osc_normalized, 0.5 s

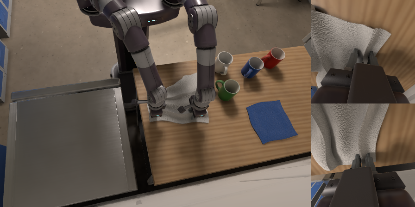R 548 8 44, 0 0 -100, 100 1 0, 19. L 583 198 44, 1 1 -100, 100 0 1, 33. Camera 875 -118 987, -37 14 -92, 20 98 7

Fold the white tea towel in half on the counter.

[0.004, 0.000, 0.001, -0.002, 0.005, -0.013, 0.80, -0.004, -0.002, 0.000, -0.007, -0.006, -0.004, 0.72]
